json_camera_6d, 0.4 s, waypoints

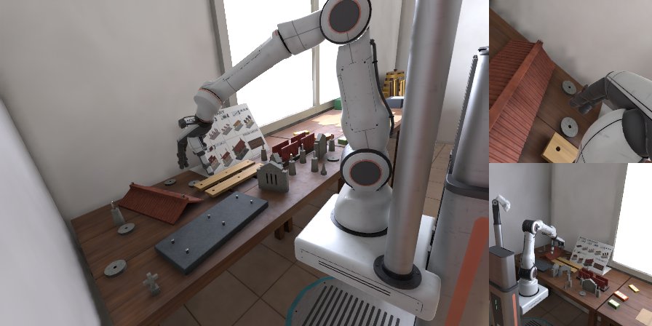R -188 17 905, 13 92 38, -75 -16 64, 136, tips 21 -16 175, 33 148 177, 9 149 178, -15 57 96, -31 55 91. Base. Camera 1255, -13 -92 -38
{"arm": {"position": [-0.188, 0.017, 0.905], "rotation": [-0.650, 0.366, -0.666, -0.749, -0.158, 0.644], "gripper": 0.136, "thumb": [0.021, -0.016, 0.175], "index": [0.033, 0.148, 0.177], "middle": [0.009, 0.149, 0.178], "ring": [-0.015, 0.057, 0.096], "little": [-0.031, 0.055, 0.091]}, "base": [0.000, 0.000, 0.000]}

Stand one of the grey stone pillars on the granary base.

{"arm": {"position": [-0.200, 0.012, 0.897], "rotation": [-0.650, 0.365, -0.667, -0.749, -0.158, 0.643], "gripper": 0.119, "thumb": [0.021, -0.004, 0.177], "index": [0.034, 0.133, 0.178], "middle": [0.009, 0.136, 0.178], "ring": [-0.014, 0.057, 0.094], "little": [-0.030, 0.056, 0.084]}, "base": [0.000, 0.000, 0.000]}
